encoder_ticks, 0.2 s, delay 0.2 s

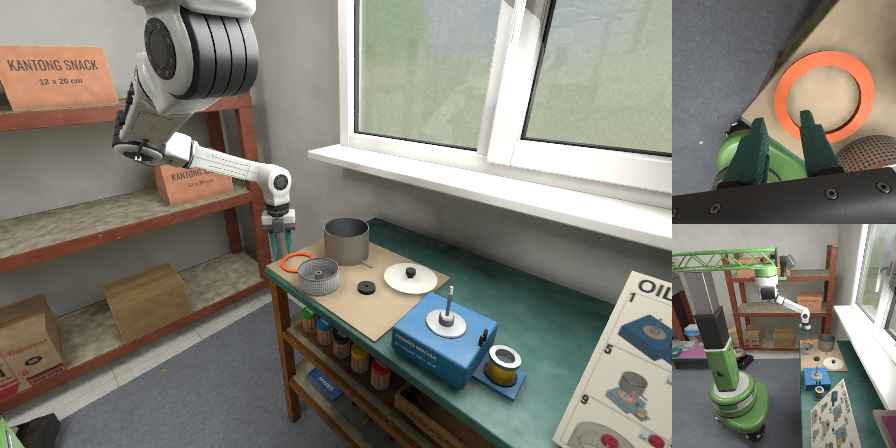R joints -95 70 119 93 -66 -65 123, 617 267 65, 0 0 -100, 74 -67 0, 33. Torso joints 524. Base. Camera 91 -445 562, 66 61 -43, 67 -74 -2
973,2843,3398,3109,1298,1312,3448,33,524,0,0,2048

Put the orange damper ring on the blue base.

982,2800,3418,3045,1322,1349,3472,33,524,0,0,2048
